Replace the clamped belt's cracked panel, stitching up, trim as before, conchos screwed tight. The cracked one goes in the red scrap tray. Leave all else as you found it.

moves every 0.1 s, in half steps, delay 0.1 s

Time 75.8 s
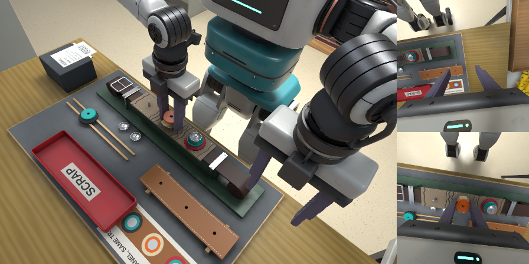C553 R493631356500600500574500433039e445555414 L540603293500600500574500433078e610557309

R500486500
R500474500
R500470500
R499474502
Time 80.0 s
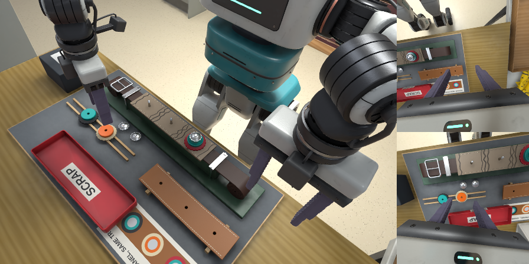C553 R453622356500600500547500412044e435554429 L540603293500600500574500433078e610557309

R569488483500534500500
R577496481500534500500
R581500479500536500500
R582500480501536498500
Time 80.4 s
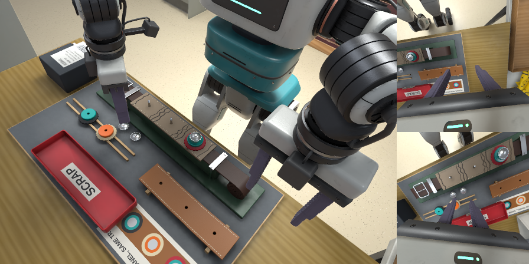C553 R467620353500600500525500403040e439552424 L540603293500600500574500433078e610557309

R581500481501536498500
R580500480500536500500
R581500479500536500500e541484459
R581500479498536499500
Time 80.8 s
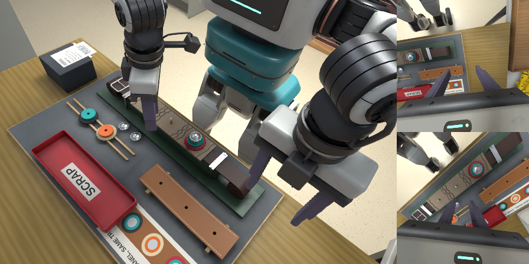C553 R484620348500600500498500400040e446550414 L540603293500600500574500433078e610557309

R580500480498536499500
R579500482500536500500
R572500481500532500500
R553500485498524499500
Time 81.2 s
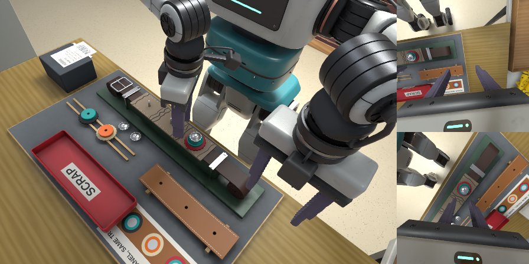C553 R502620344500600501472500404040e457547405 L540603293500600500574500433078e610557309

R533500492498514499500
R514500497498508499500
R507500497
hold
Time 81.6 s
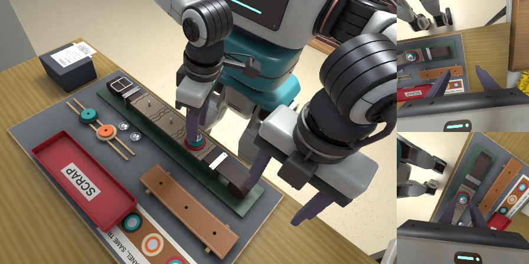C553 R508620342500600500462500407040e462547402 L540603293500600500574500433078e610557309

hold
hold
R499500502500534500500
R500500500500568500500
R500500500500580500500
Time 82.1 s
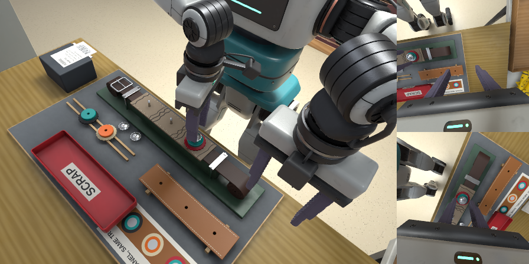C553 R508620342500600500453500412040e462546402 L540603293500600500574500433078e610557309

R500500500500582500500e511480502
R500500500500582500500
R500502500500576500500
R500514500500548500500
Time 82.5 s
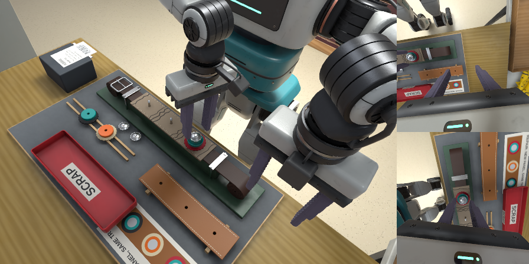C553 R508620342500600500411500455040e464543402 L540603293500600500574500433078e610557309

R500528500
R502532501
R502528501
R500516500
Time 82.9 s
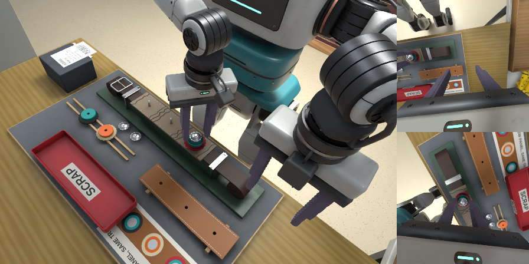C553 R508625342500600500403500475040e464544401 L540603293500600500574500433078e610557309

hold
hold
R500500500500500500479
hold
hold
